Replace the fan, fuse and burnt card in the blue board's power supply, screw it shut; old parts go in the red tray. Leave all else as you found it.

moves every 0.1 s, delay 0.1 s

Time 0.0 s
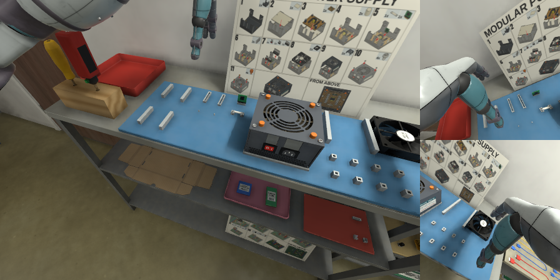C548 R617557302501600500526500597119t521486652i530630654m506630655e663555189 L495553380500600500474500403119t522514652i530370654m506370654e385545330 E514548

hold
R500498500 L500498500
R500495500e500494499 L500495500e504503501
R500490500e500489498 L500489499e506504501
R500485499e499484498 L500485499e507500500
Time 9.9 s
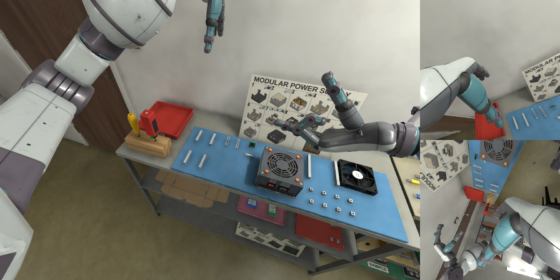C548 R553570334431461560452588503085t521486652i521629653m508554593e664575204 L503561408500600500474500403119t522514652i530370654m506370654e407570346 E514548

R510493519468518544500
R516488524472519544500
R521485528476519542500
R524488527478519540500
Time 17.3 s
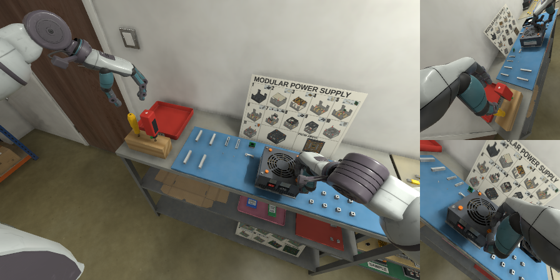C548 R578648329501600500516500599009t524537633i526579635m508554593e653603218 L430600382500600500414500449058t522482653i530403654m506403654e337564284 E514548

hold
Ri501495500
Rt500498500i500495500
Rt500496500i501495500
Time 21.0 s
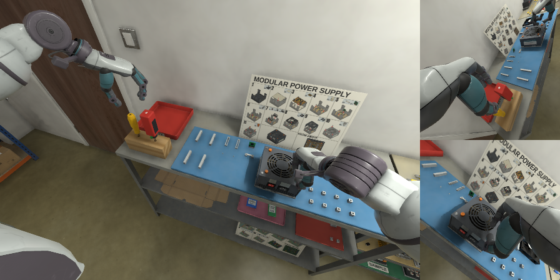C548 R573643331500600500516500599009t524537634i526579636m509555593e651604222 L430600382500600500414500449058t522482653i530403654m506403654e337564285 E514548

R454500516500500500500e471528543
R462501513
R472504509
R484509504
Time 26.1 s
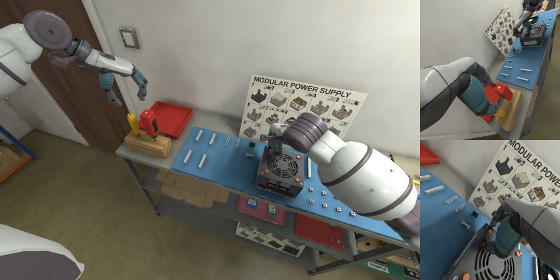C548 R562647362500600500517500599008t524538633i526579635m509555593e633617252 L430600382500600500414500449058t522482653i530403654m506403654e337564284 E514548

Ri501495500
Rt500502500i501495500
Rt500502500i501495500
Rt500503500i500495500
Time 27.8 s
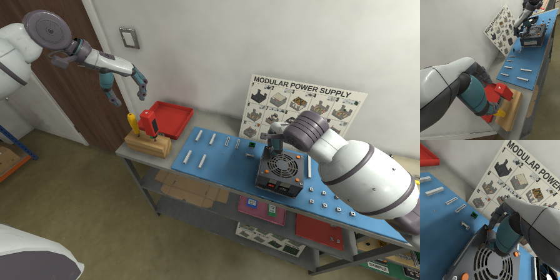C548 R562646362500600500517500599000t524544634i530569636m509554583e633617252 L430599382500600500414500449058t522482653i530403654m506403654e337564284 E514548

Rt500499500i501500500
Ri501501500
R500500500t500498500
Ri499502500m500500501
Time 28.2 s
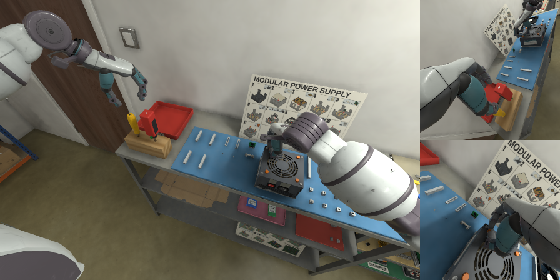C548 R562647362500600500517500599000t524544634i530570636m509554583e633617252 L430600382500600500414500449058t522482653i530403654m506403654e337564284 E514548

Rt500495500i498506500m500500505
Rt501495500i498507500m500500507
Rt500497500i498506500m500500506
Rm500500504
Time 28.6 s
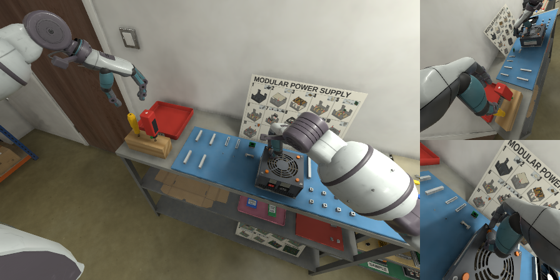C548 R562647362500600500517500599006t524539634i528576636m509554589e633617252 L430600382500600500414500449058t522482653i530403654m506403654e337564284 E514548

Ri499501499
Rm500500502
hold
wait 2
L502502500500505500500
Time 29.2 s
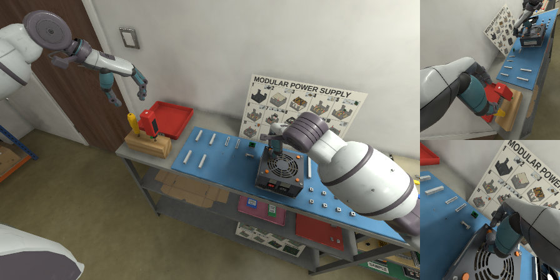C548 R562647362500600500517500599007t524539634i526578635m509554593e633617252 L430600382500600500414500449058t522482653i530403654m506403654e337564284 E514548

L503503500500510500500
L505505500500515500500
L506506500500517500500
L508507500500519500500
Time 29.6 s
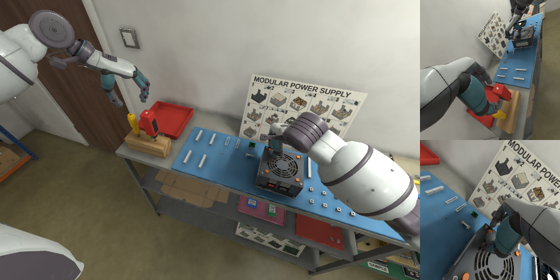C548 R562647362500600500517500599007t524539634i526578635m509554593e633617252 L432601381500600500406500466058t522482653i530403654m506403654e340569288 E514548

R500499500t500499499i499501500 L508506500500519500500
R502495499 L508506499499519500500
R505491498t500499500i500501500 L507506499499519500500
R512491496 L507507500500519501500
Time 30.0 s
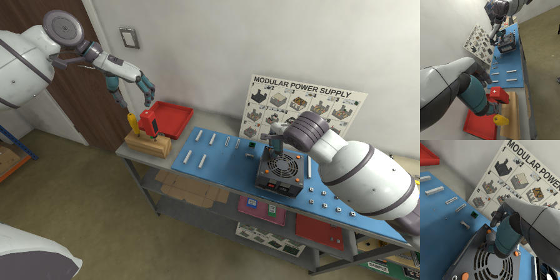C548 R563645362500600500517500599008t524538633i526579635m509554593e634616252 L435604381501600500400501492058t522482653i530403654m506403654e346577295 E514548

R518493494 L508507500500519501500
R525496491e518488483 L508507500499519501500
R530499489e521486478 L508506500499519500500e517510519
R533501489 L507508500500518500500
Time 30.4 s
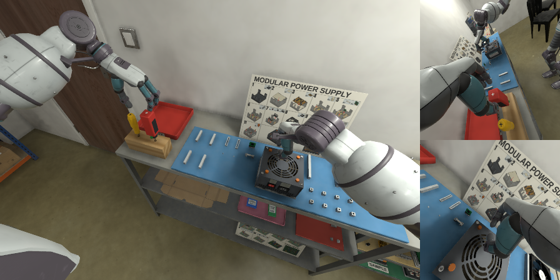C548 R570643359501600500517500599009t524538633i526579635m509554593e638613248 L437606381500600500401500516058t522482653i530403654m506403654e351582301 E514548

R532500489 L506509499500515501500
R528500490 L503519499499510501500
R522502492 L501527500
R517505494 L500534500500501501500
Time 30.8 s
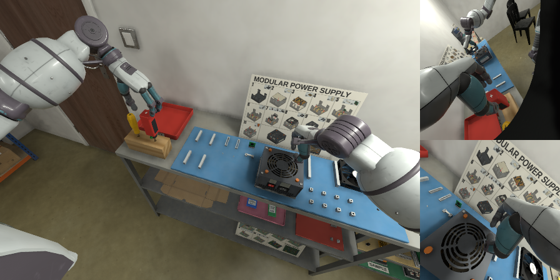C548 R584643354500600500517500599009t524538633i526579635m509554593e646607236 L439614381500600500406501535058t522482653i530403654m506403654e356587306 E514548

R512506496 L500534500
R507508497 L500530500
R503510499 L500523500
R501507500 L500513500
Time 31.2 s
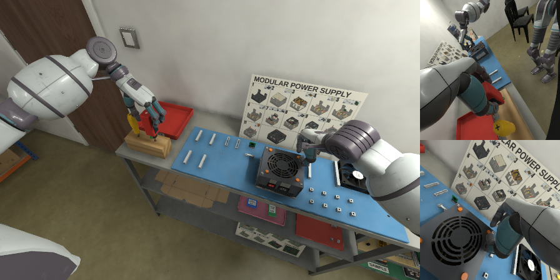C548 R587646353500600500517500599009t524538633i526579635m509554593e648606232 L439625381500600500406500535058t522482653i530403654m506403654e357590304 E514548

R500503500
hold
Rt500502500i500499500 Lt500498500i500501500m500502500
Rt500505500i500495500 Lt500495500i500505500m500505500
Lm500505500
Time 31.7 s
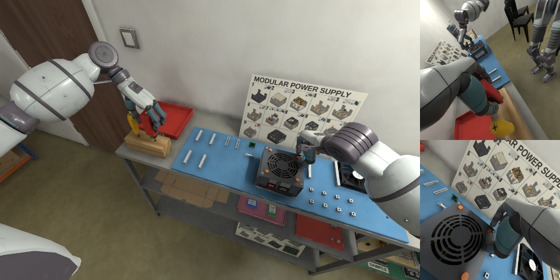C548 R587647353500600500517500599008t524538633i526579635m509554593e648607232 L439627381500600500406500535058t522481653i530403654m506403654e357591303 E514548

Rt500504500i500495500 Lt500496500i500505500m500505500
Ri500495500 Lt500497500i500504500m500505500
Rt500502500i500495500 Lt500497500i500504500m500505500
Rt500503500i500495500 Lt499497500i500504500m500505500
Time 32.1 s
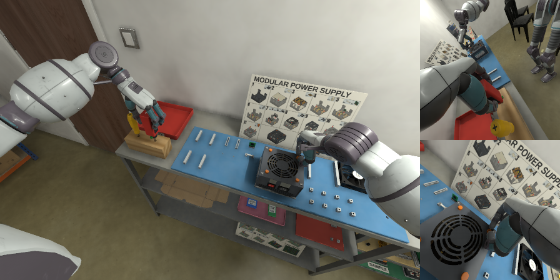C548 R587647353500600500517500599000t524543634i527573635m509554593e648607232 L439627381500600500406500535046t522476653i530409654m506410654e357591303 E514548

Rt500504500i500495500 Lt499497500i500504500m500505500
Rt500504500i500500499 Lt500497500i500504500m499500500
Rt501502498i501497498m500500499 Lt500501500i500504500m500499500
Rt501503497i501496497m500500498 Lt500497500i500502500m500502499
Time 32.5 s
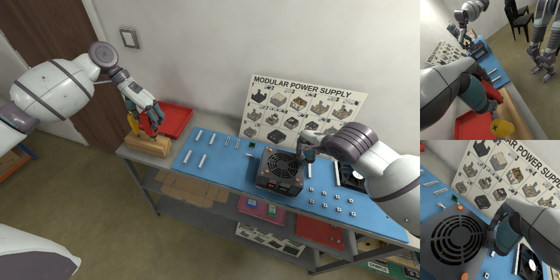C548 R587647353500600500517500599000t524545634i527570636m509554593e648607232 L439627381500600500406500535040t521474653i530414655m506413655e357591303 E514548

Ri501495498m500500497 Lt501487498i500507498m500506498
Rt501504498m500500497 Lt502478496i500512497m500509498
Rm500500497 Lt502477495i500513497m500508498
Rt501505498i501495498m500500497 Lt502476494i500514496m501509497
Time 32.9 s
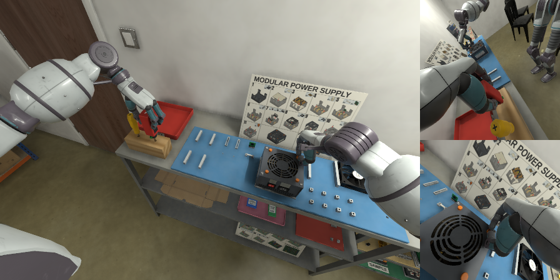C548 R587647353500600500517500599000t524544633i527570635m509554590e648607232 L439627381500600500406500535037t521472653i530415654m506415654e357591303 E514548

R499499500t501506497i501494498m500500497 Li500515496
R499497500
R499495500
R500495500t501508496i501492496m500500498
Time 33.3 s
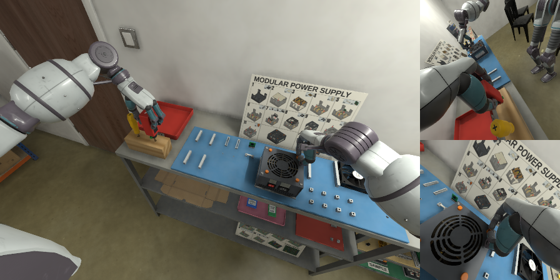C548 R587647353500600500517500599000t524545633i527569636m509554586e648607232 L439627381500600500406500535036t522472653i530415654m506415654e356591303 E514548

R500497500
R500501499t501505498i501494497
R499504498t500497502i500503501m500500502
Rt499494503i499507502
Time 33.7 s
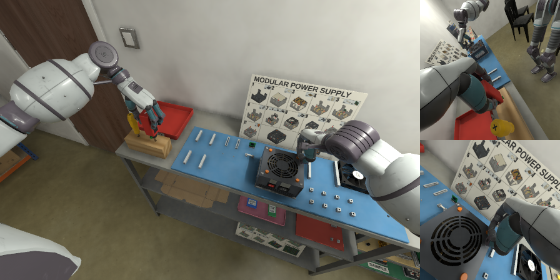C548 R587646353500600500517500599000t525550631i528565634m509554585e648607232 L439627381500600500406500535036t522472653i530415654m506415654e357591303 E514548

Rt500491502i499509501m500500503
Rt500492501i499509501m500500505
Rt500492500i498510501m500500505
Rt500497500i499505500
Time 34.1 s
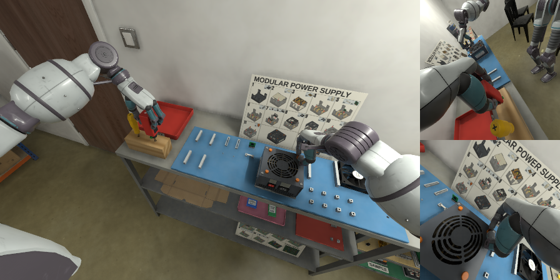C548 R587647352500600500517500599004t524540633i527575635m509554590e648607232 L439627381500600500406500535036t522472653i530415654m506415654e357591303 E514548

Ri500502500m500500502
Ri500499500
hold
hold
R500487500 L500486500t502472493i499517495m500511497
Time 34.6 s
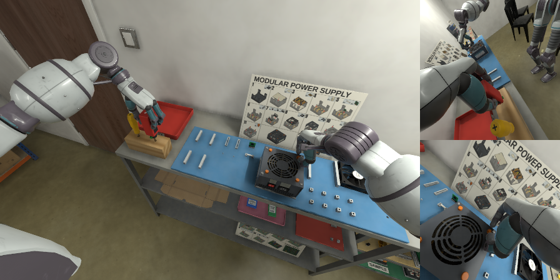C548 R587647352500600500517500599007t524538633i526578635m509554592e648607232 L439627381500600500406500535036t522472653i530415654m506415654e357591303 E514548

R500475500e505489505 L500471500t502471492i499518495
R501470500503497501500 L500457500
R502477498505493503500 L500453498
R501485496508489505500 L500455493
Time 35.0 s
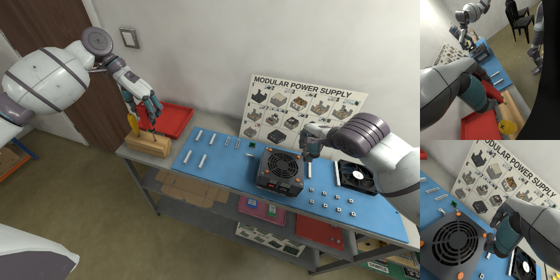C548 R587637352499600503512497599007t524538633i526578635m509554593e651602231 L439613381500600500406500535036t522472653i530415654m506415655e357587306 E514548

R501489496510487506500 L499458486e492483500
R501494495511486506500 L497468470e482481486
R502496496511486506500 L497476458e475480476
R501495496511486507500 L505483458500501499500e480485479
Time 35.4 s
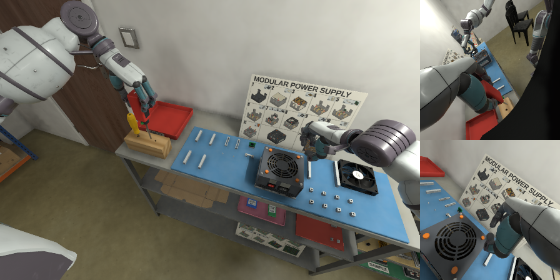C548 R587634352491598515496485599007t524538633i526578635m509554593e654598222 L438600372499600500406499535036t522472653i530415654m506415655e353581304 E514548

R501497495511486507500 L516488468499502499500e493494493
R503497497511485507500 L532492486
R503498499511485507500 L546495502499503500500
R503499499511485507500 L555499512499504500500
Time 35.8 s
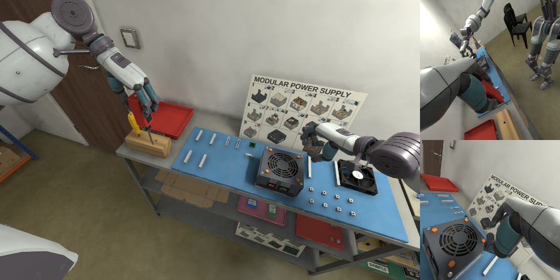C548 R587631351478593528476467591007t524538633i526578635m509554593e659589212 L450595363500600500407500537036t522472653i530415654m506415655e354581305 E514548

R502498498511486507500 L556498515499504500500
R503496497510487507500 L552496513500503500500
R502498497509488506500e500500493 L547496511500503500500
R502497498509489506500e493518492 L546497511501503499500
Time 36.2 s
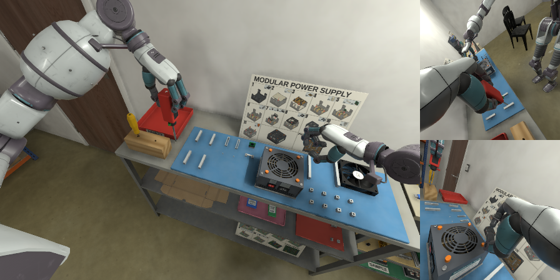C548 R587630350465587535463453580007t524538633i526578635m509554593e661584207 L471595368499600499409500542036t522472653i530415654m506415655e372588320 E514548

R501498498510488506500e486537491 L549498512501503499500
R503498499510487506500 L553498513501503499500
R503499498511486506500 L556498512500503500500
R503496499511485507500 L556496508500504500500
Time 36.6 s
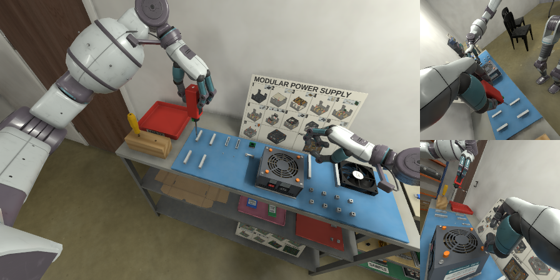C548 R587628349452578539454439565007t524538633i526578635m509554593e655600204 L492594372500600499411500546036t522472653i530415654m506415655e391590332 E514548

R502497498511485507500 L554497501501505500500
R502498498511485506500 L552498495501505499500
R501498498511486506500 L550497489501505499500e538499515
R501498499510486506500 L549497482501505499500
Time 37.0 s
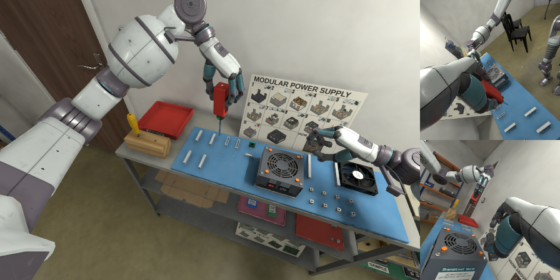C548 R587626349437567540449426544007t524538633i526578635m509554593e645616207 L514594371500600499415500552036t522472653i530415654m506415655e409591340 E514548

R501498499509487505500 L548498476501506500500
R501498500507488504500 L547499470500507500500
R500499500505491503500 L546498466500507499500
R500499500504494502500 L545498462500507499500
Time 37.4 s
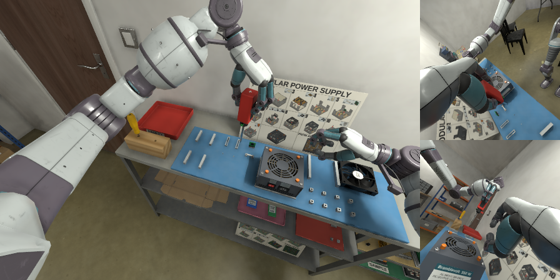C548 R587625348428559536448419528007t524538633i526578635m509554593e640622213 L531593361499600500419500559036t522472653i530415654m506415655e421591343 E514548

L544498461500507499500
L543498462500507499500
L540498465500506499500
L534499469500506500500
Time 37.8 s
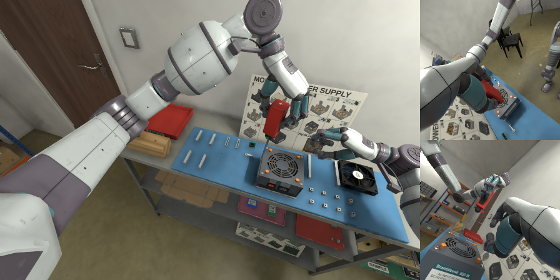C548 R587625348426557535448418524007t524538633i526578635m509554593e638624216 L551593344500600500426500567036t522472653i530415654m506415655e440593345 E514548

L526498477500504500500
R499500500 L517498485500503499500
L507499493
L501499498
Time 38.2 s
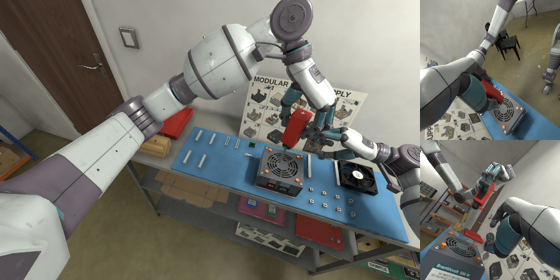C548 R587625348426557535448418524007t524538633i526578635m509554593e638624216 L558593337500600500429500571036t522472653i530415654m506415655e447593345 E514548

hold
hold
Rt502501501i500502502m500500501
Rt524513503i498522509m499500514
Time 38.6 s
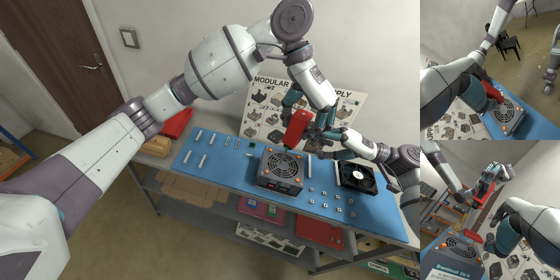C548 R587625348426557535448418524007t524538633i526578635m509554593e639624216 L559593337500600500429500570036t522472653i530415654m506415655e448593345 E514548

Rt549533496i500552510m497526549
Rt555553480i503583490m496586558
Rt534564464i511572476m498625520
Rt499560460i510537481m501600486
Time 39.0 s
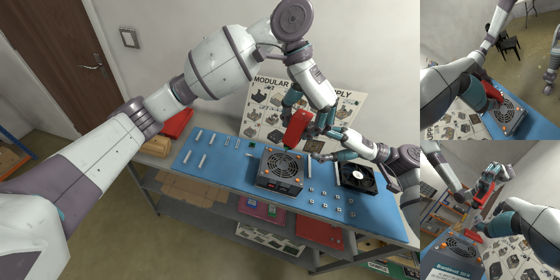C548 R587625348426557535448418524038t587590618i529661633m505636656e639624216 L559593337500600500429500570036t522472653i530415654m506415655e448593345 E514548

Ri508511490
Rt490515488i504504496m501511492
Rt496499504i503496504m500480513
Rt496488514i503485514m500418522
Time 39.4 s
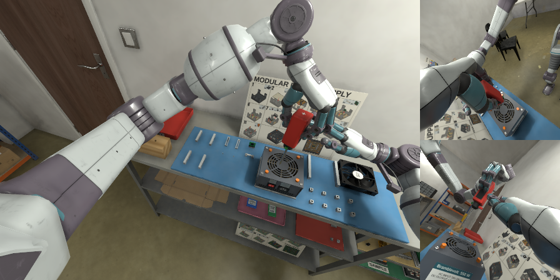C548 R587625348426557535448418524029t575626593i538673624m506677637e638624216 L559593337500600500429500570036t522472653i530415654m506415655e448593345 E514548

Rt486479521i503469523m501376480
Rt474478517m501400436
Rt475485510m501454430
Rt484490504i500490505
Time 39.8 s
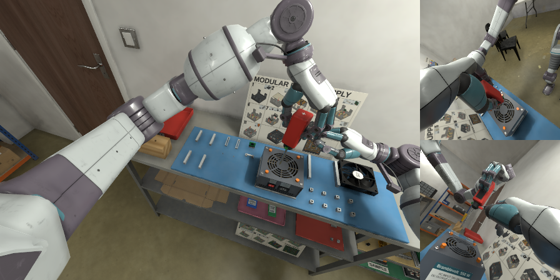C548 R587625348426557535448418524000t549602616i540643647m507550593e639624216 L559593337500600500429500570036t522472653i530415654m506415655e448593345 E514548

Rt494496501
Rt499496501m500500496
R498501500
R492505499
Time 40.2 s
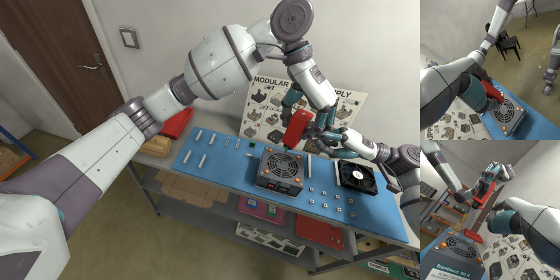C548 R587625348426557535448418524000t544597617i540636650m507550581e638624216 L559593337500600500429500570036t522472653i530415654m506415655e448593345 E514548

R488507497
R488504494
R490500492
R491499491e503497492
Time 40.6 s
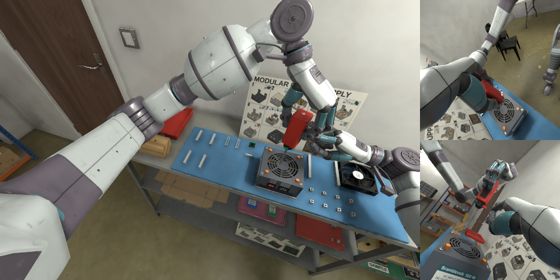C548 R582627346426557535448418524000t544596617i540636650m507550580e637625214 L559593337500600500429500570036t522472653i530415654m506415655e448593345 E514548

R491499490
R491499490
R492500491
R495499495500499500500i501501499 Lt501471492m500512495
